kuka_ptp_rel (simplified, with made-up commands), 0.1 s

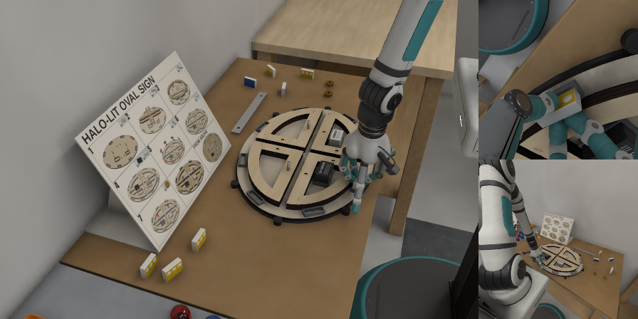R joints -32 26 139 -20 17 68, 346 162 42, 4 -11 -99, 95 -31 7, 12, tips 0 -13 148, 112 -36 130, 8 12 146, -9 12 147, -112 -36 129. Torso joints 763. Base. Camera 380 1117 786, 22 -77 -60, -96 -27 -1

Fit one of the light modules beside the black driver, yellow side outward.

PTP_REL {A1 0.01, A2 0.02, A3 -0.03, A4 0.03, A5 0.03, A6 -0.05}
GRIP(7.7)
SET_thumb({thumb_x 0.0, thumb_y 1.3, thumb_z -1.1})
